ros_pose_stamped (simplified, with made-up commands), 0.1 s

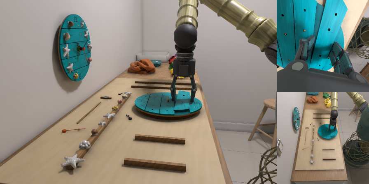R 548 -107 57, -1 0 -100, -95 31 1, 58. Base. Camera 775 709 317, -6 -96 -28, -100 6 -1
pose: {position: {x: 0.5480, y: -0.1075, z: 0.0572}, orientation: {x: 0.588, y: -0.809, z: -0.002, w: 0.005}}
gripper: {position: 0.0585}
base: {forward: 0.0000, left: 0.0000, turn_left: 0.000}

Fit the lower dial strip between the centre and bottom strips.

pose: {position: {x: 0.5482, y: -0.1078, z: 0.0569}, orientation: {x: 0.588, y: -0.809, z: -0.002, w: 0.004}}
gripper: {position: 0.0444}
